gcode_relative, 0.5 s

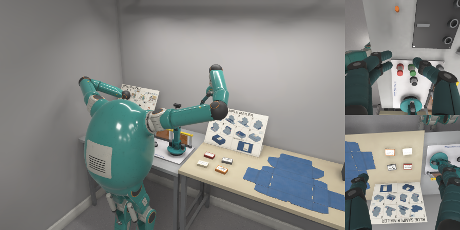R 306 -426 447, -1 1 -100, 0 100 1, 126, tips 0 -75 146, 12 74 147, -12 74 147. L 343 260 173, 0 0 -100, 100 -2 0, 38, tips 0 28 146, 12 -27 147, -12 -27 146. Base. Camera -967 -866 985, 80 45 -40, 49 -87 1

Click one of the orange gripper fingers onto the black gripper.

T2 G91 G1 X-14.5 Y83.9 Z-68.1 A-0.1 B0.1 C0.5 S38.4
